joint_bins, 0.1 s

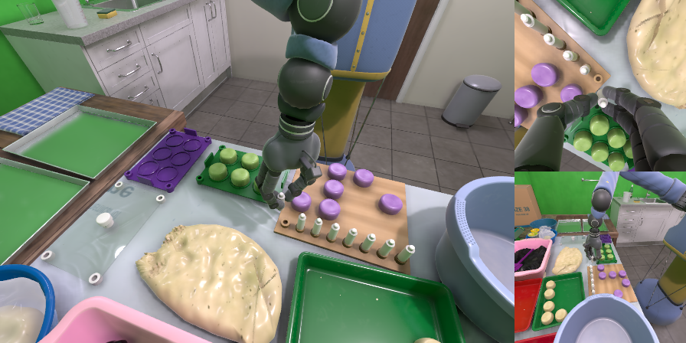R joints 113 22 -119 100 -69 13 -139, 788 -85 95, 5 -5 -100, 56 -82 7, 5, tips 0 -15 176, 15 12 178, -15 13 178. Torso joints 563. Camera 1119 -44 520, -66 -20 -72, -27 96 -2

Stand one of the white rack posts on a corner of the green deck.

130 136 127 138 127 126 142 0 128 128 128 128 128 128 128 128 128 128
